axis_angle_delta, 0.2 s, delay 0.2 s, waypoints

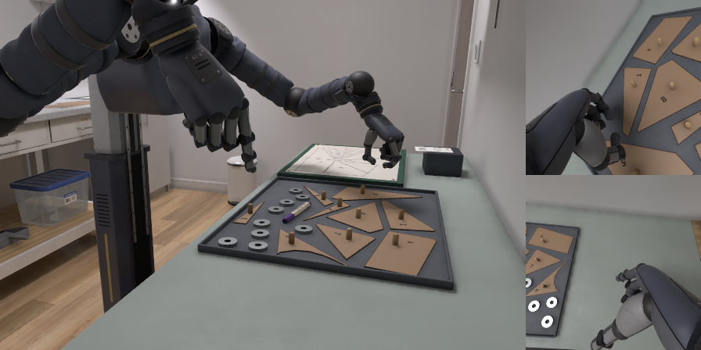R 426 -456 255, -26 48 -84, 88 -23 -41, 72, tips 15 -12 123, 15 106 124, 6 44 75, -10 40 66, -21 39 60. L 582 132 98, -7 0 -100, -87 48 6, 12, tips 17 -28 107, 18 -66 107, 6 -44 74, -10 -40 66, -21 -39 60. Base. Camera 687 -977 363, -34 90 -26, 94 35 0

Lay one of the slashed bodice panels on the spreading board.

right position: 0.0 0.0 0.0; rotation: -0.27 0.26 -0.93 0.5; thumb: 0.0 0.0 0.0; index: 0.1 0.0 0.0; middle: 0.0 0.0 0.0; ring: 0.0 0.0 0.0; little: 0.0 0.0 0.0
left position: 3.0 -4.3 -1.0; rotation: -0.02 -0.25 -0.97 16.6; gripper: 1.2; thumb: 0.0 0.1 0.0; index: 0.0 0.0 0.0; middle: 0.0 0.0 0.0; ring: 0.0 0.0 0.0; little: 0.0 0.1 0.0
base: 0.0 0.0 0.0
